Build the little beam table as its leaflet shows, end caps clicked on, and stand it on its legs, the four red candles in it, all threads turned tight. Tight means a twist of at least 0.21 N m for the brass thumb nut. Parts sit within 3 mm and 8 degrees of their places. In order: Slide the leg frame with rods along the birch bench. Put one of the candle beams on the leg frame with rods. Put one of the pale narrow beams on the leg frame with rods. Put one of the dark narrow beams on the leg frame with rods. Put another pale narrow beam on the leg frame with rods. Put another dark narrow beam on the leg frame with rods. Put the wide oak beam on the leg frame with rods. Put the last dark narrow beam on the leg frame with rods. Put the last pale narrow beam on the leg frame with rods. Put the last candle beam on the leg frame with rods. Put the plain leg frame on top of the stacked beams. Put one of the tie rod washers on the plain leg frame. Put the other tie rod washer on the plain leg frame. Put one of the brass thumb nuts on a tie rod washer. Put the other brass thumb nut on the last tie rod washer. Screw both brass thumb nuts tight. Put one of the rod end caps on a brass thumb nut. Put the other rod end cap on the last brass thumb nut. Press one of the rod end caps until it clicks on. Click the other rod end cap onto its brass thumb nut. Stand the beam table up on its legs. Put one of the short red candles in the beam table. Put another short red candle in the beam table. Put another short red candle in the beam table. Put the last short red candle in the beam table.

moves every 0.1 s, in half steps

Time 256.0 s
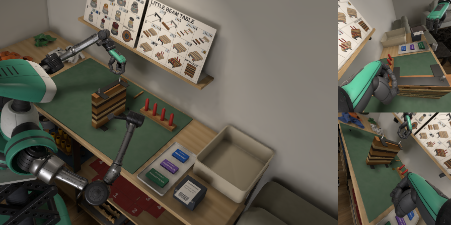C542 R496795540497600505500495600000t521543581i518545624m506543575r490540566l478539560e466794448 L467785630491595470403499526000t518460606i519449607m507456567r490459560l478460555e376784638

R473562609518496506500t500501500i499502501 L389538483516500493500
R473562609518496506500 L388550473524502491500e410526519
R473562609520496505500 L394560467531500491500
R471564608520496505500 L408560471531500491500
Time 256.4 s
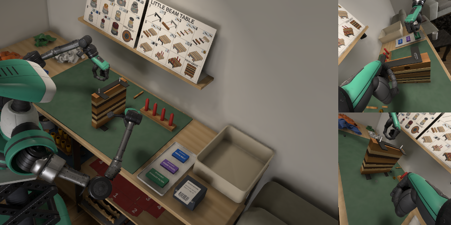C542 R491808563492598516497484599000t521544581i517547624m506543575r490540566l478539560e466803459 L447796625496599488404500527000t518460606i519449607m507456567r490459560l478460555e350788643

R472566607520498505500 L421550476527500490500i500501499
R473568605519498507500e489534589 L438536487518500492500
R473572605519496507500 L455522494512500495500
R476572604519496507500 L470510499t500499499
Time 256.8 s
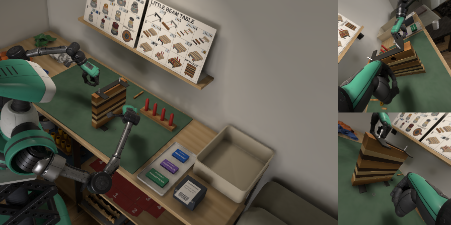C542 R486821585487595528495471596000t521544581i517547624m506543575r490540566l478539560e464811471 L437802623500600500404500527000t518460606i519448607m507456567r490459560l478460555e330782641

R476576604519496507500
R476576600519496504500
R475574597519496504500
R478566585517498503500
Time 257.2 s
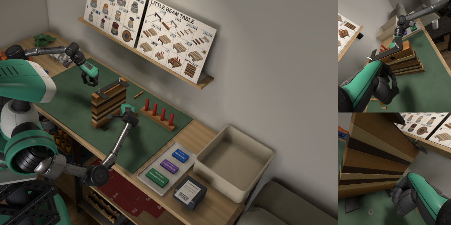C542 R482835605481590538493460591000t521544581i517547624m506543575r490540566l478539560e458818486 L436803623500600500404500527000t517461606i519448607m507456567r490459560l478460555e329781641

R482556570513498501500
R487540550510498499500 Lt500498499i500502499
R488520532508498498500
R488502516
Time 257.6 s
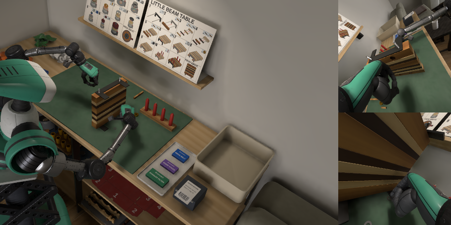C542 R481845615480588542494456590000t521544581i517547624m506543575r490540566l478539560e453821496 L436803623500600500404500527000t517460606i519449607m507456567r490459560l478460555e329781641

hold
hold
R483474501505496496500
hold
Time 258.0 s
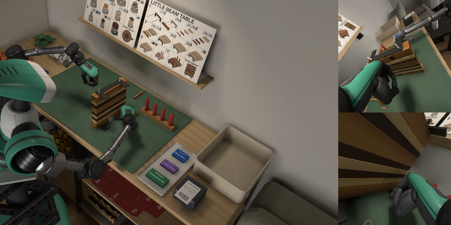C542 R482847615480589542494456590000t521544581i517547624m506543575r490540566l478539560e452821497 L436802623500600500404500527000t517460606i519449607m507456567r490459560l478460555e329781641

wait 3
R481472500
hold
hold
R483474501
R481478505
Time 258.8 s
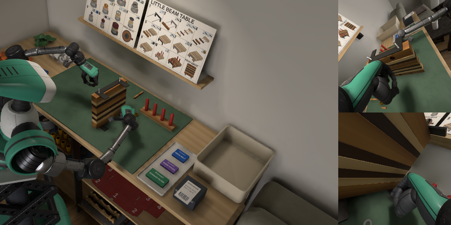C542 R482847615480589542494456590000t521544581i517547624m506543575r490540566l478539560e452821497 L436803623500600500404500527000t517460606i519449607m507456567r490459560l478460555e329781641

R478480510
R475486511
R480488507
R480488502
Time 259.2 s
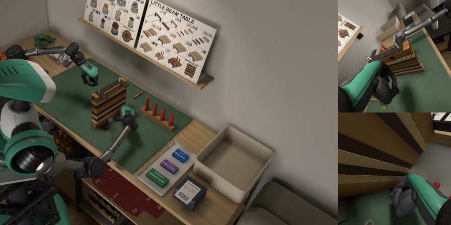C542 R481850616480589541494457590000t521544581i517547624m506543575r490540566l478539560e452821498 L436803623500600500404500527000t517460606i519449607m507456567r490459560l478460555e329781641

R480480502508496495500
hold
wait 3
R482474503i500501500
hold
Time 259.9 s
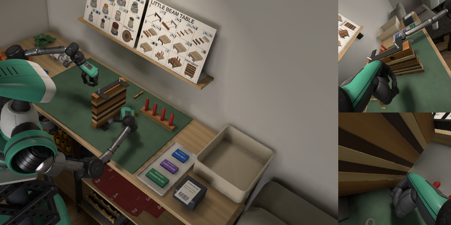C542 R481850616480588542494456590000t521544581i517548624m506543575r490540566l478539560e451822498 L436802623500600500404500527000t517460606i519449607m507456567r490459560l478460555e329781641

R479476504i500499500
R479476504i499502501
hold
Ri500499500
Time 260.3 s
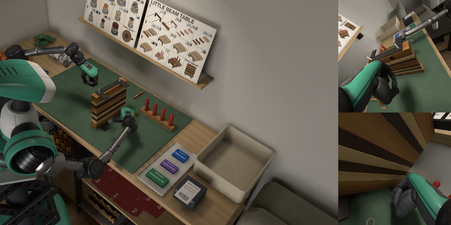C542 R481851616480588542495456590000t521544581i517548625m506543575r490540566l478539560e451822498 L436802622500600500404500527000t517460606i519449607m507456567r490459560l478460555e329781641

hold
Ri500499500
R481476505
R482476503
R484476500
R487476495
R489476491
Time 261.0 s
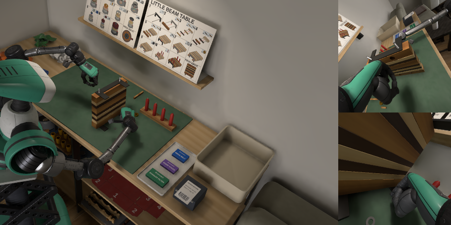C542 R482851616480588542495456589000t521544581i517549625m506543575r490540566l478539560e451822498 L436802623500600500404500527000t517460606i519449607m507456567r490459560l478460555e329781641

R493476489
R496476486
R496476484
R496476484i500497499
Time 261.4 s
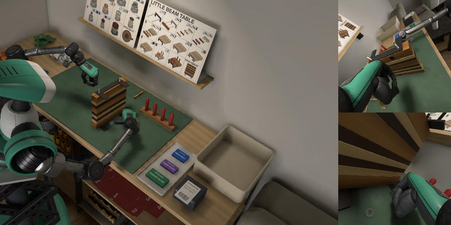C542 R484851612480588543495456589000t521544581i517549625m506543575r490540566l478539560e452822495 L436802622500600500404500527000t517460606i519449607m507456567r490459560l478460555e329781641

R497476482
R497476482
R499476483
R498476485i501497499
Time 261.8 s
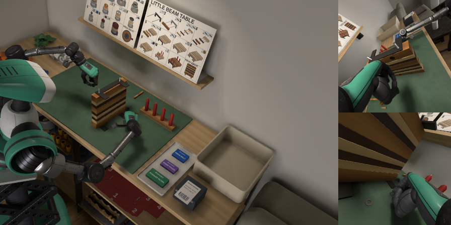C542 R488851608480588543495456589000t521544581i517549625m506543575r490540566l478539560e453823493 L436802622500600500404500527000t517460606i519449607m507456567r490459560l478460555e329781641

R498476485i501496499
R496474484
R495470485
R491462492
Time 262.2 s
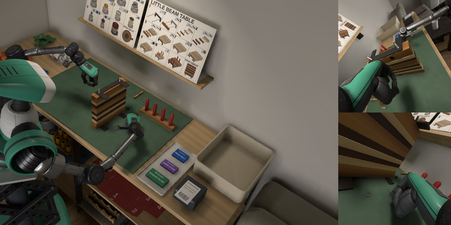C542 R491851604480588542495456590000t521544581i518548625m506543575r490540566l478539560e453823490 L436802623500600500404500527000t517460606i519449607m507456567r490459560l478460555e329781641

R485450498i500497499
R480438502506496494500e515462534 L494500503
R479430504i499501500
R480438502i500502501
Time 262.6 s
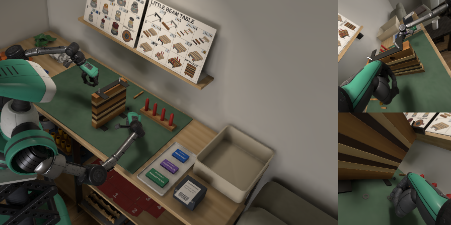C542 R492845603480588542495456590000t521544580i518546624m506543575r490540566l478539560e455821488 L436802623500600500404500527000t517460606i519449607m507456567r490459560l478460555e329781641

R479456504
hold
hold
hold
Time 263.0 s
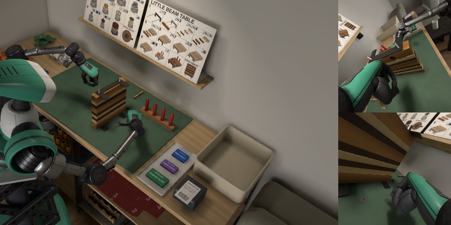C542 R492843603480588542495456590000t521544580i518547624m506543575r490540566l478539560e456820488 L436803623500600500404500527000t517460606i519449607m507456567r490459560l478460555e329781641

hold
hold
R479476504
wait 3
Rt500500502i499504501
Rt499498517i498513503
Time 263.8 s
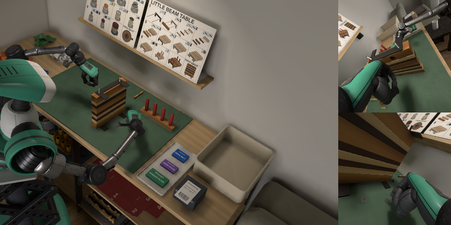C542 R491843603480588543495456590000t521544581i518547624m506543575r490540566l478539560e456820488 L436803623500600500404500527000t517460606i519449607m507456567r490459560l478460555e329781641

Rt497481538i497535504
Rt494458541i497547501l501500500
Rt495448526i499546498
Rt497462508i500529496
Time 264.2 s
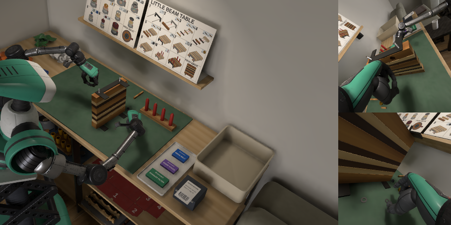C542 R491843603480588543495456590042t516509625i515588628m506543575r490540566l478539560e456820488 L436803623500600500404500527000t517460606i519449607m507456567r490459560l478460555e329781641

Rt499480498
Rt500493498i500508497
Rt500496499
hold
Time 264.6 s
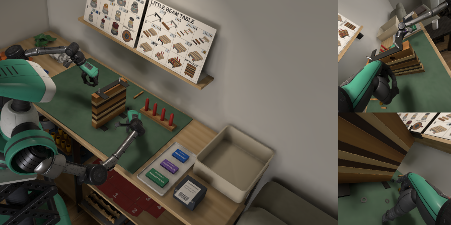C542 R491843603480588543495456590069t515488623i515601625m506543575r490540566l478539560e456820488 L436803623500600500404500527000t517460606i519449607m507456567r490459560l478460555e329781641

Ri500504499
hold
R481476500502498497500t500505501i500495500 L495496509
R483478497497504498500t500511502i500488501 L497490517
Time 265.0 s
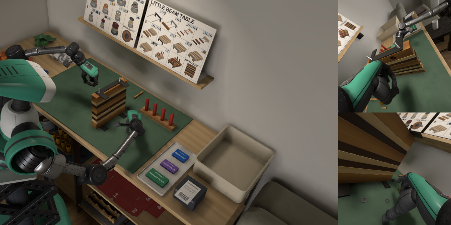C542 R491843603480589542496457590066t515490624i515599626m506543575r490540566l478539560e456820488 L437802623500600500404500527000t517460606i519449607m507456567r490459560l478460555e329781641

R485480494490516501500t500513501i500488500 L501484538
R487484495484530504500t500512499i500494499 L505480563
R488490497476542509500t500510494i500494491 L506484587
R487496502472550516500t500511486i501489483 L503496602
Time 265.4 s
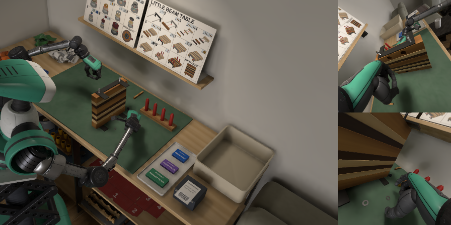C542 R492843602483593533520470593043t515506622i515586622m506543575r490540566l478539560e458819484 L439799636500600500404500527000t517460606i519449607m507456567r490459560l478460555e332783641

R486502504471552522500t501511484i501489483 L499508599
R485510505471552525500t501510487i501491489 L498516585
R484514504477548523500t501512494i501490497 L499518560
R485520502483540520500t500510498i501490500 L496518537
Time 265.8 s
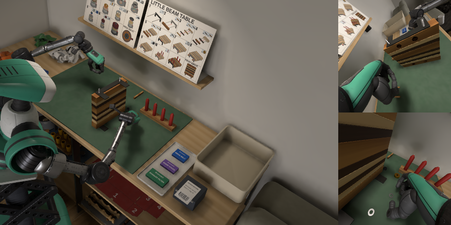C542 R490846602478595523554493584022t517520607i517572608m506543575r490540566l478539560e459817487 L440802652500600500404500527000t517460606i519449607m507456567r490459560l478460555e336785642

R486520501489528514500t500504499i500495500 L496512519
R486518501494518510500i500496500
R488510500497510505500t500499500i500498500
Rt500501500
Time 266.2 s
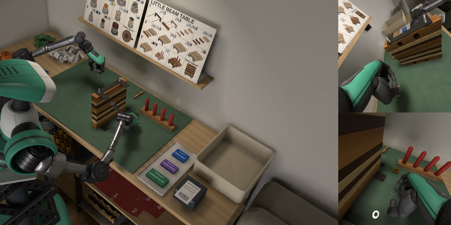C542 R489850603474594521565501576018t517523606i517567608m506543575r490540566l478539560e457818490 L441803653500600500404500527000t517460606i519449607m507456567r490459560l478460555e336786642

Rt501504500 L492502502499498497500
Rt500501500
Rt501503499i501496498m500501499r500500499l501500499
Rt500501500i500499500m500501500r500501500l501500500
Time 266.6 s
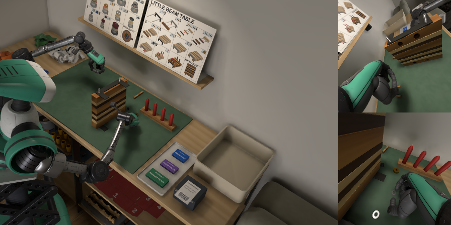C542 R489850603474594521565501576014t517526606i518565607m506543574r490540566l479539560e457818490 L441803653500600500404500527000t517460606i519449607m507456567r490459560l478460555e336786642

Rt500502499i500498499
Rt500501501i500502501
Ri500501500 L495502501
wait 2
L493500500
hold
R493496500
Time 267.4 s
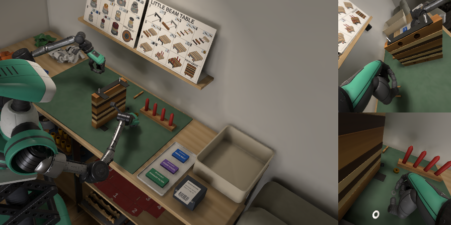C542 R489850603474594521565501576013t517527607i518567608m506544574r490541566l479539560e457817490 L441803653500600500404500527000t517460606i519449607m507456567r490459560l478460555e336786642

R494500506
R496502511503498499500
R496508511
R494512506503496499500
